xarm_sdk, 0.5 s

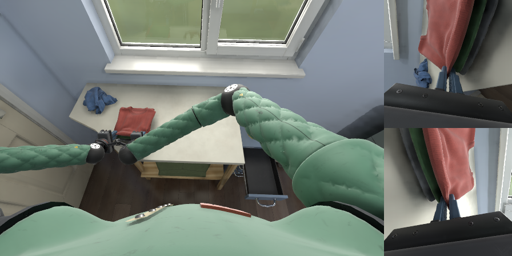R 588 272 840, 81 -3 -58, 58 -2 81, 7. L 594 430 840, 82 -3 -58, -58 2 -82, 7. Base. Head 0 57. Camera 132 9 1634, 53 -1 -85, 0 -100 1
right.set_servo_cartesian([588.2, 272.4, 840.2, 125.4, -0.1, 88.1])
right.set_gripper_position(57)
left.set_servo_cartesian([594.2, 430.4, 840.1, -125.3, -0.1, -92.0])
left.set_gripper_position(55)
base.move(0.0, 0.0, 0.0)
head.move(-0.1, 57.3)

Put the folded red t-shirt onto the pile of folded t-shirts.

right.set_servo_cartesian([586.7, 271.2, 838.3, 124.8, -0.1, 88.1])
right.set_gripper_position(33)
left.set_servo_cartesian([592.6, 429.6, 837.7, -125.1, -0.2, -92.0])
left.set_gripper_position(44)
head.move(0.0, 57.3)
